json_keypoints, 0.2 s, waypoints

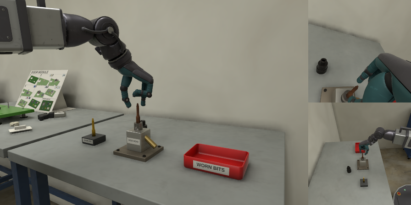R 663 -195 161, 9 17 -98, 86 -52 -1, 15, tips 15 22 122, 15 69 123, 6 36 87, -9 31 79, -18 32 70. Base. Camera 133 -586 264, 84 52 -16, 52 -85 -2
{"arm": {"points": [651.3, -215.0, 279.2, 647.3, -185.9, 161.5, 677.7, -204.2, 161.3], "thumb": [14.9, 22.1, 122.1], "index": [14.9, 68.9, 123.0], "middle": [6.1, 36.2, 86.8], "ring": [-8.8, 31.3, 78.6], "little": [-18.3, 32.3, 70.3]}, "base": [0.0, 0.0, 0.000]}

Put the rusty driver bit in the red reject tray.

{"arm": {"points": [653.4, -212.9, 251.6, 649.8, -188.9, 133.3, 674.8, -202.6, 133.2], "thumb": [14.8, 26.8, 122.1], "index": [15.4, 65.9, 122.9], "ring": [-8.6, 31.7, 77.3], "little": [-18.0, 32.8, 70.4]}, "base": [-0.4, -0.1, 0.000]}
